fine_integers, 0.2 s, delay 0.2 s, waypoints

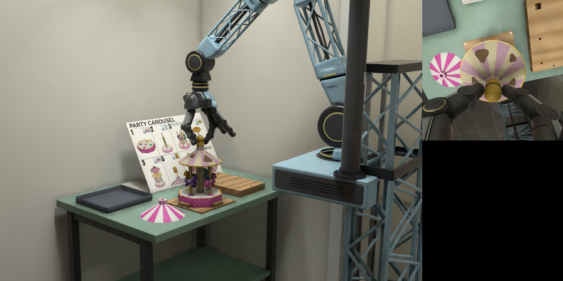R 573 91 243, 1 0 -100, -32 -95 0, 26, tips 0 -25 176, 30 124 157, 0 24 178, -30 123 158. Camera -665 1568 618, 61 -76 -19, -78 -63 1
57266,9100,24278,31000,-5020,85,2596,0,-2539,17575,3034,12442,15679,0,2387,17848,-3034,12328,15834

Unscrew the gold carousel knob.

57266,9077,24322,31167,-3851,85,692,0,-1195,17095,3034,11842,16179,0,59,16905,-3034,11928,16134
